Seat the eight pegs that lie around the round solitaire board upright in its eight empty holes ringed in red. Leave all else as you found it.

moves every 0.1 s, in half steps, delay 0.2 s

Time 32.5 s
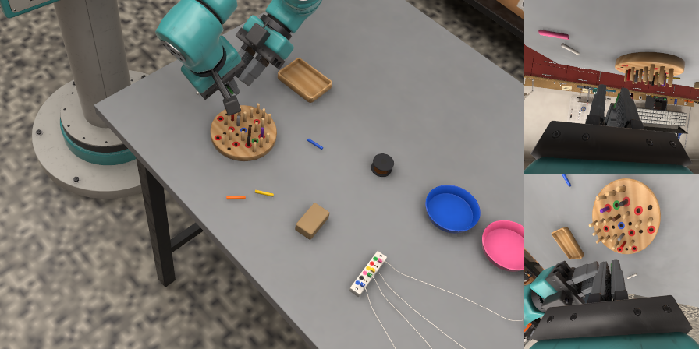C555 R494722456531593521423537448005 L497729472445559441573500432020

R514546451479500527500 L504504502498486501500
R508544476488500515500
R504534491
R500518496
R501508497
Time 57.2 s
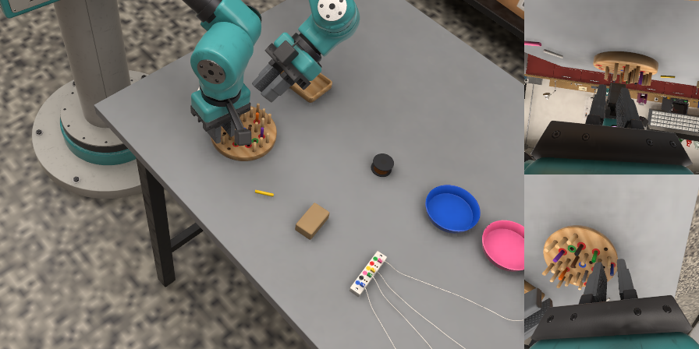C555 R490735443500600500418500443020 L508730464432557454556500417020

hold
hold
hold
R494490513500512500500 L501486502494506494500
R489482531500526500500 L499468506486514485500
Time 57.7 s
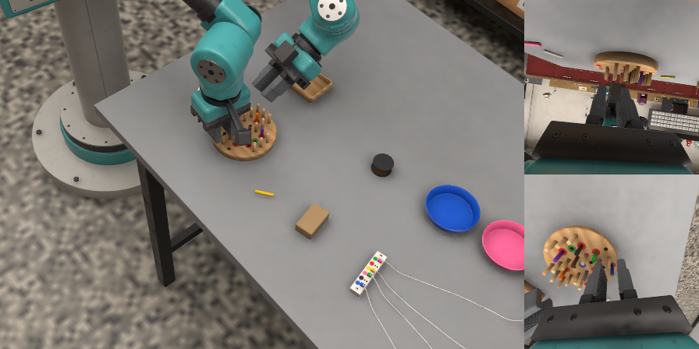C555 R490735443500600500418500443020 L508730464432557454556500417020

R480484558500546500500 L496446512476526470500
R469498581500566500500 L495438515467538459500
R463508595498576501500 L495452518463546453500
R463522597500576500500 L496476519462552451500
R469536581500566500500 L494490520462556451500
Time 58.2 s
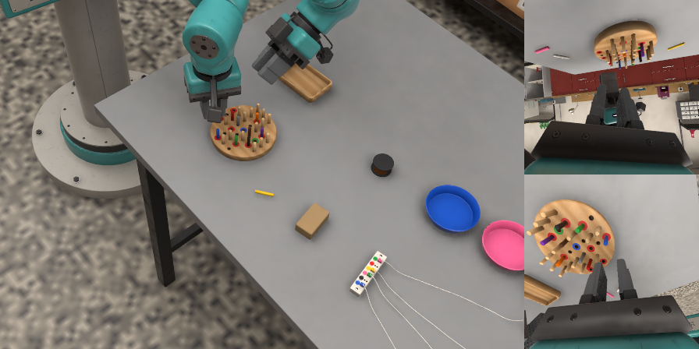C555 R485733458500600500402500480020 L508718466437564456532470410020

R477546560500550500500 L492496521463560450500
R487536535500530500500 L495500522463564450500
R494516516500514500500 L495500522464566452500
L495500518471556459500
L494500513480544468500
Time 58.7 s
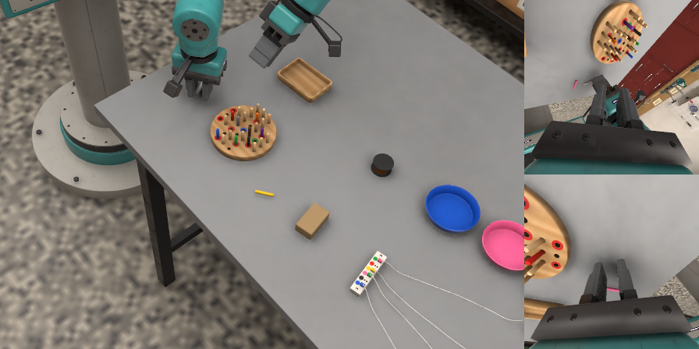C555 R478742474500600499404500527020 L506716472447576464463440429020

L498502508488528481500
L498500504495514492500
hold
L500498500500502500500
hold
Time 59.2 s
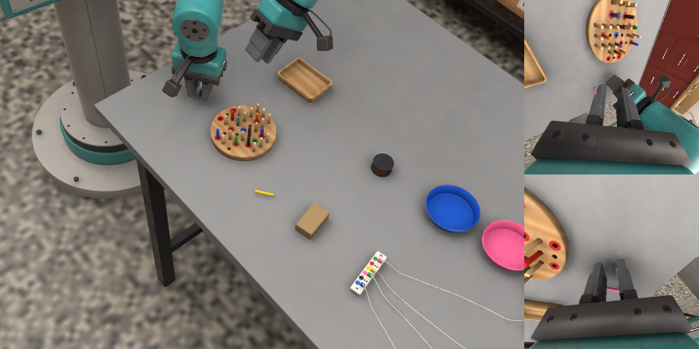C555 R478742475500600500404500527020 L505716475453582467433443453020

L500500500500500500500
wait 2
R498500504
R497502507
R495510510500502500500
R493516512500504500500
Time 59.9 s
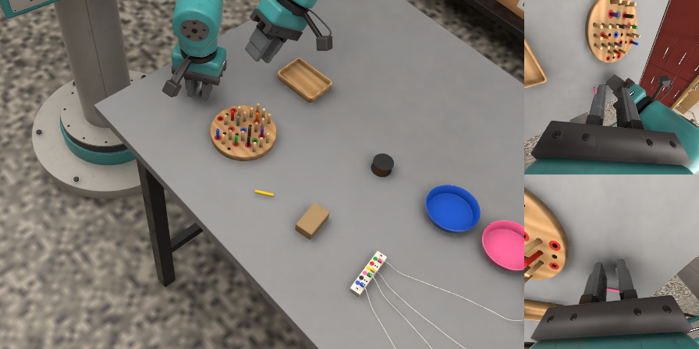C555 R478742475500600500404500527020 L506716475453582468432443454020

R495516508
R498512504
R500508500
hold
hold
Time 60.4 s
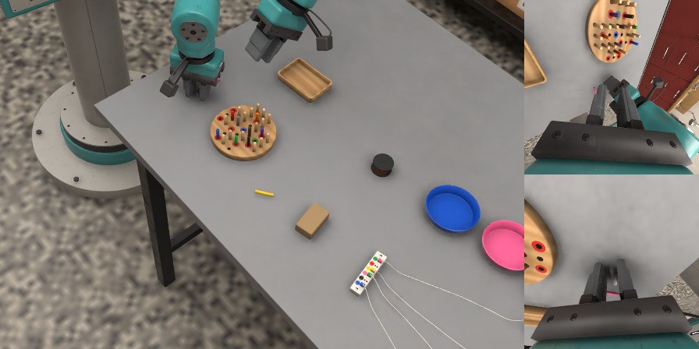C555 R477746477500600500404500529020 L506716475453582468433443454020

R500500500500500500480
hold
hold
hold
hold
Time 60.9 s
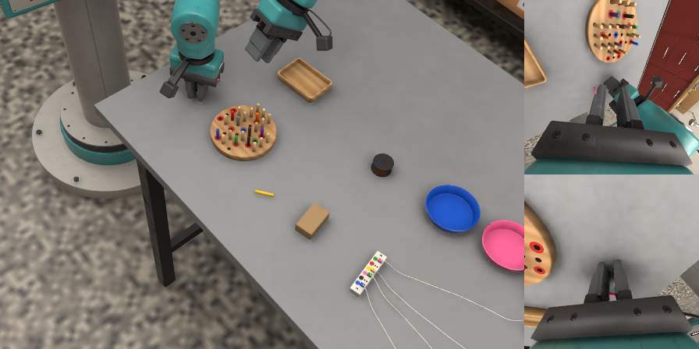C555 R477746477500600500404500529006 L506716475453582468433443454020

hold
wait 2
R502486496504504495500
R505468492509512487500
R509444487518520477500
R513430482528528470500
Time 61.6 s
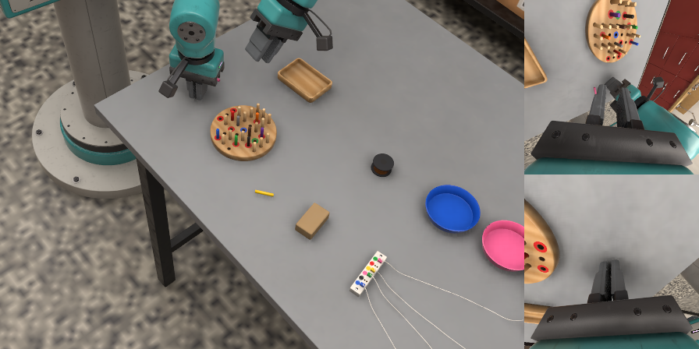C555 R477743476503600502405502531005 L506716475453582468433443454020

R515442479537534465500
R519462478542536461500
R518482477546534464500 L492502495
R519492474550534463500 L482504487
R520498475552532467500 L462508474
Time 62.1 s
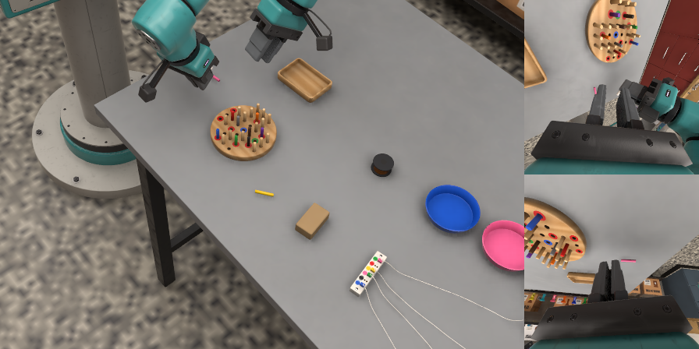C555 R481730471536590525421515560005 L505716475453582468433442454020

R518498477550528470500 L449510464
R513500482540520477500 L451510467
R507502488526512486500 L466506477
R506502494515506490500 L484502489
R501500494508502495500 L492502495
